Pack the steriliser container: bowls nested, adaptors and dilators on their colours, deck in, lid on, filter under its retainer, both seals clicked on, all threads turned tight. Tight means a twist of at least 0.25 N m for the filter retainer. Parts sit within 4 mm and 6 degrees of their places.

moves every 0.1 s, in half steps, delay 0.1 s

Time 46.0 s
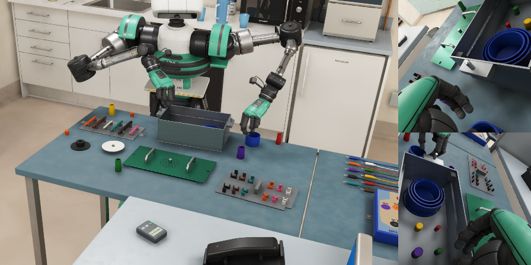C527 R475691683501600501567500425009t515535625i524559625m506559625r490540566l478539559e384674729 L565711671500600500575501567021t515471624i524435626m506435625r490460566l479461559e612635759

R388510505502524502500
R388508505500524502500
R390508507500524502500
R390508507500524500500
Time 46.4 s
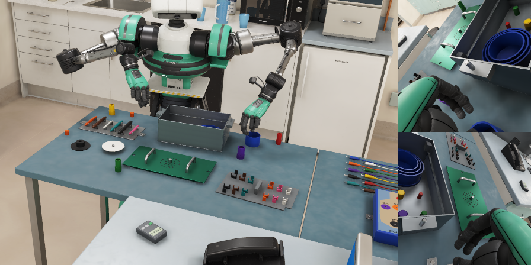C527 R451693684500600501552500415009t515535625i524559625m506559625r490540566l478539559e369672747 L565711670500600500575501567021t515471624i524435626m506435625r490460566l479461559e612635759

R390508505500522500500
R388508505502522502500
R390506507502524502500
R390506507500524502500
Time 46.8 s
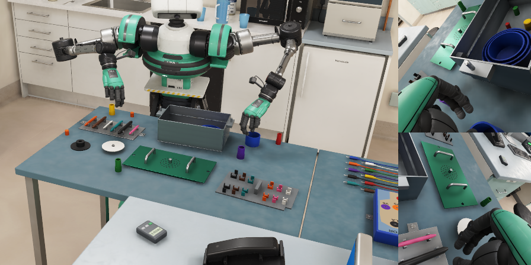C527 R427694685500600501537501407009t515535625i524559625m506559625r490540566l478539559e361665768 L565711671500600500575501567021t515471624i524435626m506435625r490460566l479461559e612635759

R390508505500524502500 L502500500500500498500
R388508505500524502500
R390508505500524500500
R398506506498522500500
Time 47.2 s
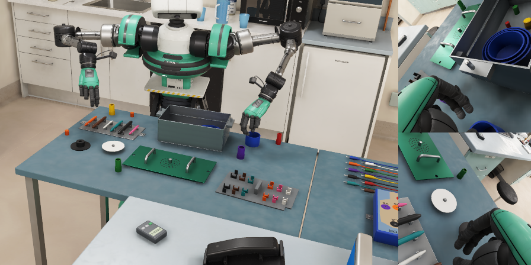C527 R403696686500600500520500402009t515535625i524559625m506559625r490540566l478539559e359654785 L565711671500600500575500567021t515471624i524435626m506435625r490460566l479461559e612634759

R406504506498520502500
R427504503500516502500
R451504503500510500500
R475502502500506500500
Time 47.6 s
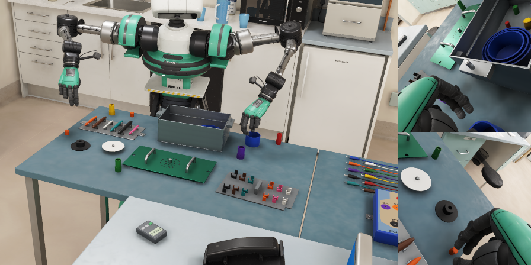C527 R387697687500600500508500400009t515535625i524559625m506559625r490540566l478539559e360647792 L565711671500600500575500567021t515471624i524435626m506435625r490460566l479461559e612634759

R492500501
hold
hold
L500512500t500495500i500506500m500505500
L500524500
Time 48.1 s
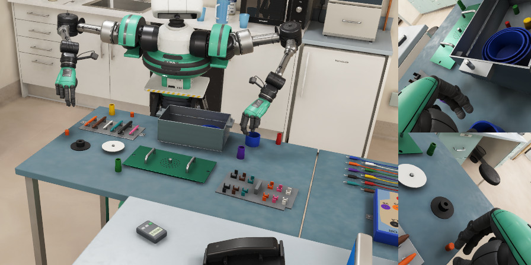C527 R386697687499600500507500400009t515535625i524559625m506559625r490540566l478539559e360647793 L565711670500600500575500567021t515471624i524435626m506435625r490460566l479461559e612635758

L500528500500500502500t500495500i500506500m500505500
L500524500t500496500i500506500m500505500
L500514500t500496500i500506500m500505500
Lt500496500i500507500m500506500
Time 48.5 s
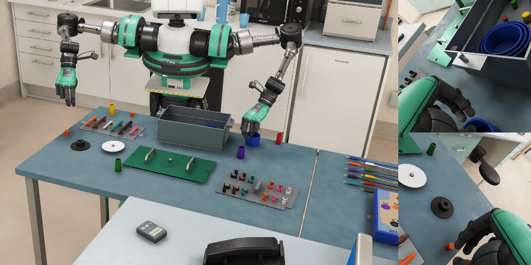C527 R386697687499600500507500400009t515535625i524559625m506559625r490540566l478539559e360647793 L565717671499600500575500567007t515465624i524443626m506443626r490460566l479461559e612636757

Lt500496500m500506500
Lt500496500i500504499
Lt500499500i500503499m500501499
Lt500493498i499505498m500503498r500500499
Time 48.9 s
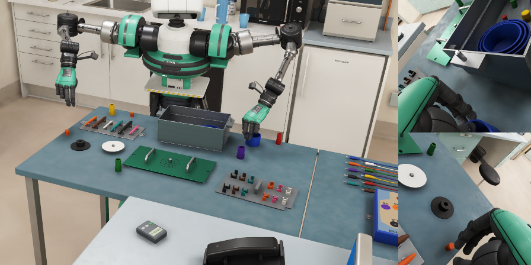C527 R386697687499600500507500400009t515535625i524559625m506559625r490540566l478539559e360647793 L565717671500600500575501567000t515462625i524448626m506448626r490460566l479461559e612636757

Lt501487495i498508497m499506496r500500497l500500497
L500496502t502483493i497509497m499508496
L500478502r500500497l501500497
L498456502t502484494i497510496m499508496r500500497l501499498
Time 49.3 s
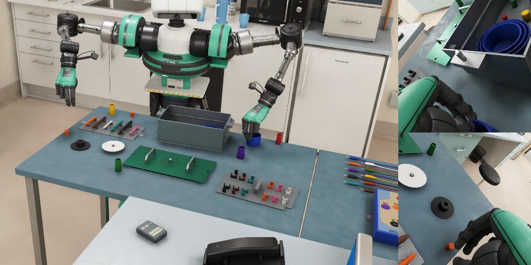C527 R386697687499600500507500400009t515535625i524559625m506559625r490540566l478539559e360647793 L565716671500600500575500567000t515460624i524449626m506449625r490460563l479461557e612635758

L500432500l501499498
L500414502500502500500r500500497l500500498
L496402501
L487400504502504502500i497508497r500499497l500500498
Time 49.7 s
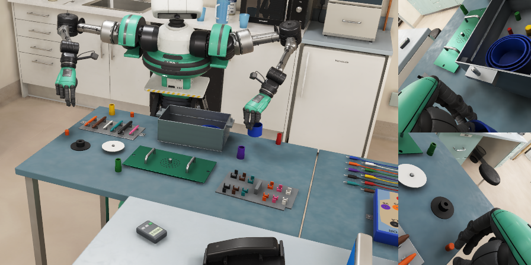C527 R386697687499600500507500400009t515535625i524559625m506559625r490540566l478539559e360647793 L565701671500600499575501566000t515461624i524451625m505449625r490460560l479460554e611632762

L465412507502514500500
L438430509500524500500
L416456509500530500500m500507497r499499498l500499498
L405474510502534500500
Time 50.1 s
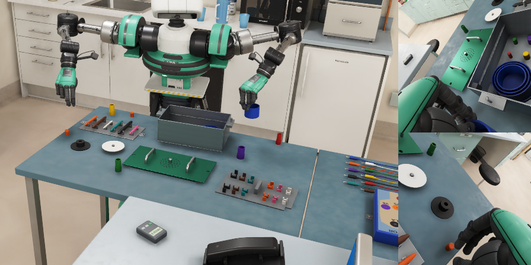C527 R386697687499600500507500400009t515535625i524559625m506559625r490540566l478539559e360647793 L555684672500600499583501556000t515461624i524450626m505449625r490459557l479460552e612635758

L401486511502534500500
L403488511500534502500
L403492513500536502500
L405502514500534500500
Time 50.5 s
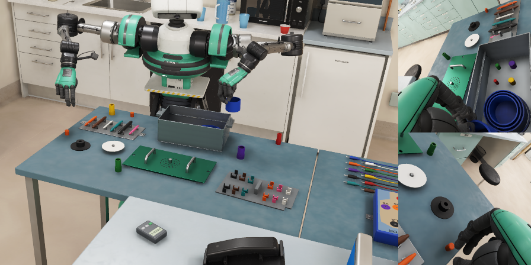C527 R386697687499600500507500400009t515535625i524559625m506559625r490540566l478539559e360647793 L534680675499600500594501533000t515461624i524450626m506449625r490458556l478459551e611649740

L422530510500528500500
L443558505500520502500
L469574503500510502500
L490574502500504500500
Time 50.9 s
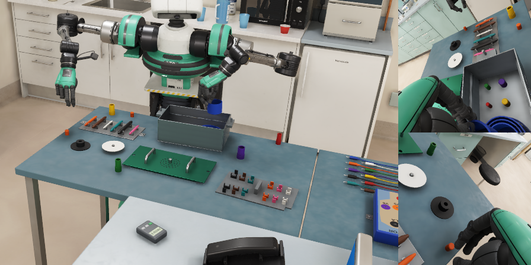C527 R386697687499600500507500400009t515535625i524559625m506559625r490540566l478539559e360647793 L519689676499600500599501515000t515461624i524450626m506449625r490458556l478459551e606661729

L502562500
L502544500
L500522500
hold
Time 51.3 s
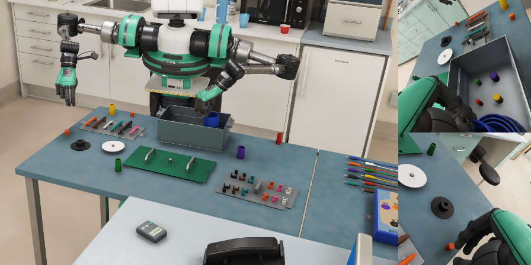C527 R386697687499600500507500400009t515535625i524559625m506559625r490540566l478539559e360647793 L519701677499600501599501515000t515461624i524450626m506449625r490458556l478459551e607662730

hold
hold
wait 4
L502498500501500508500
L506500503502500516500
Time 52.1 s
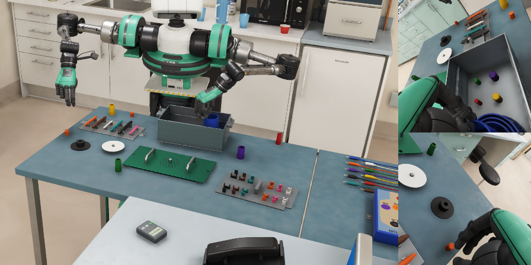C527 R386697687499600500507500400009t515535625i524559625m506559625r490540566l478539559e360647793 L519701677498600500599502515000t515461624i524450626m506449625r490458556l478459551e607661731

L510502504501500522500
L508502503502500527500
L506510501503500523500t503483493r500499500l500499500
L506520499502500516500
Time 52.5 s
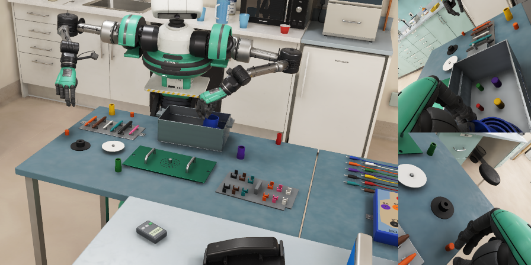C527 R386697687499600500507500400009t515535625i524559625m506559625r490540566l478539559e360647793 L520701677482598502597518515000t515461624i524450626m506449625r490458556l478459551e610654737

L502530500
L500536500
L500536500
L500532500
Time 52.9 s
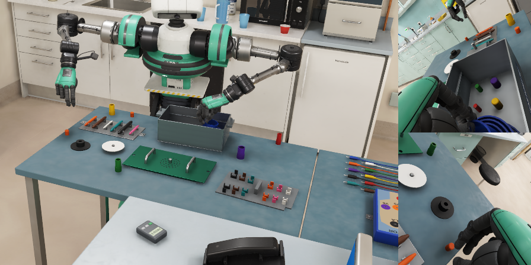C527 R386697687499600500507500400009t515535625i524559625m506559625r490540566l478539559e360647793 L520708677477597502596523515000t515461624i524450626m506449625r490457556l478458551e610655738

L500520500
hold
hold
hold
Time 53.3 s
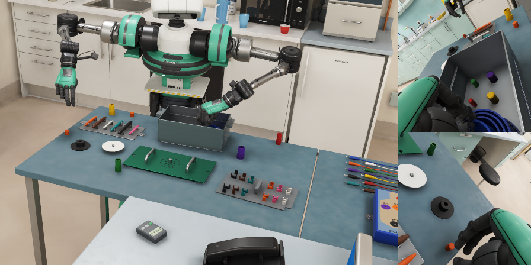C527 R386697687499600500507500400009t515535625i524559625m506559625r490540566l478539559e360647793 L520711677477597502596522515000t515461624i524450626m506449625r490457556l478458551e610656738

Rt500495500i500505500m500505500 Lt501491497i499504498m500503498
R502500498t500489500i500511500m500510500 L500498500t500501500i500499500m500501500
R513502484499494504500t500487500i500513500m500513500 Lm500499500
R528504464497490508500m500509500 L500494500t501500500i500497501m500498500
R545506444494484511500 L502478498500498500500t501500500i500496501m500497500
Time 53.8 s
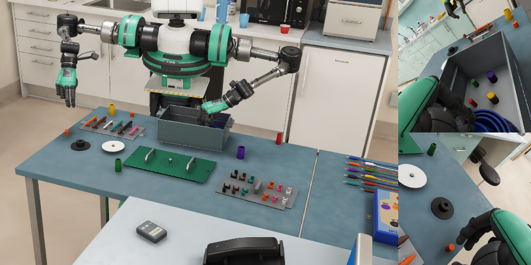C527 R388697685497600499510499400032t515524625i524570625m506571625r490540566l478539559e359651788 L520711677477597502596522515000t514464624i523451625m506448625r490457556l478458551e610656738

R557508430492480515500e502568411 L507464495500494500500t501501500i500495501m500497500
R565508421491476519500e509566402 L516464488501484496500t501505500i500487500m500494500r500500503l501502502
R567508417489476519500 L525472480503474494500t500505499i501484499r500501504l500501503
R567510417489476519500 L532476477503468492500t500503500i501491499r500503504l501502505
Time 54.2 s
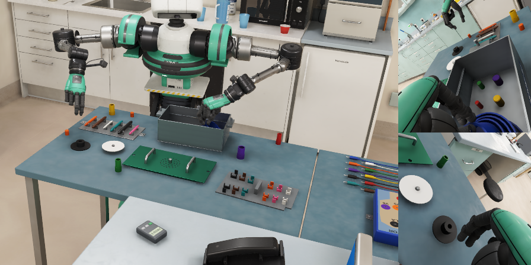C527 R399699669487599493525496403037t515521625i524573625m506573625r490540566l478539559e361665768 L522704675479598500595521523008t515467625i523444626m506443625r490458558l478459552e611650740

R567510417489476519500 L534476475503464492500t500499500i501499500r500501505l500501504
R567510417489474519500 L534476475503464492500t500497500r500501505
R567510417489474519500 L534476475503464492500r500500504l500500502
R565510417489476519500 L534476475503464492500i500501500e502482516
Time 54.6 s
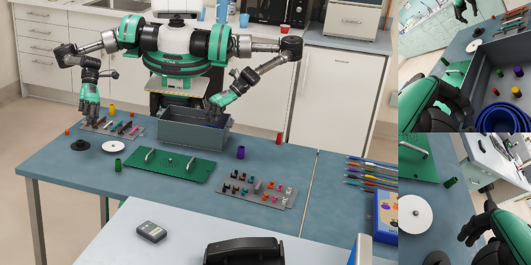C527 R413701651476595482543494410037t515521625i524573625m506573625r490540566l478539559e370674748 L530700670484599498587515547011t515467624i524440626m506441625r490460564l478460557e611642745

R565510417489476519500 L532476475504464490500r500500502l501500502e500486510
R567510419489476519500 L534476475502464490500r500500501
R565512419489476519500 L534478475503464492500
R565512417489474519500 L534476475503464492500l500501501
